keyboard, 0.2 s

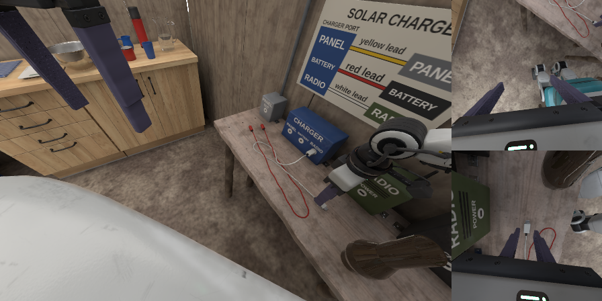R 308 450 193, 0 100 0, -90 0 -44, 37. L -184 135 197, 0 100 0, 92 0 -40, 128. Base. Camera 493, 0 76 65, 100 0 0

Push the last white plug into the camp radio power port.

R> f15 s1 q1
